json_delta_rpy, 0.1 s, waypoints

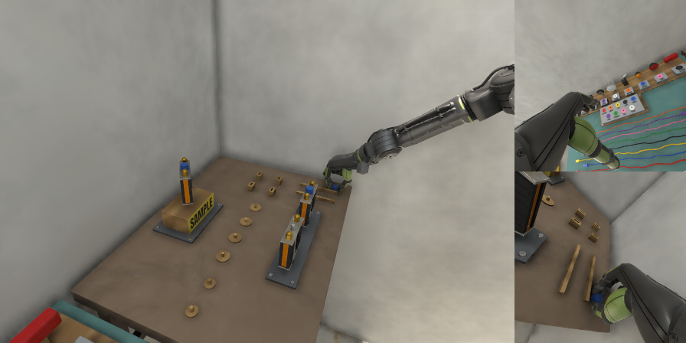R 248 -686 16, 0 -14 -99, 88 -47 6, 11, tips 15 32 124, 24 56 125, 6 60 124, -10 40 63, -21 39 57. L 511 319 382, 0 0 -100, -100 0 0, 96, tips 15 12 123, 21 -106 124, 4 -106 125, -13 -107 122, -28 -104 102. Base. Camera 401 137 547, 11 -85 -52, -99 -14 3

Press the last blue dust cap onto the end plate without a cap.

{"right": {"position": {"x": 1.3, "y": 3.6, "z": 27.9}, "rotation": {"roll": -0.1, "pitch": 0.0, "yaw": 0.5}, "grip": 0.00, "thumb": {"thumb_x": 2.0, "thumb_y": 17.4, "thumb_z": -5.4}, "index": {"index_x": -1.9, "index_y": -8.1, "index_z": -3.2}, "middle": {"middle_x": -0.2, "middle_y": -7.3, "middle_z": -3.2}, "ring": {"ring_x": 0.0, "ring_y": 0.0, "ring_z": -3.5}, "little": {"little_x": 0.8, "little_y": 0.5, "little_z": -2.8}}, "left": {"position": {"x": 0.5, "y": 0.5, "z": -0.3}, "rotation": {"roll": -0.1, "pitch": 0.0, "yaw": 0.0}}}
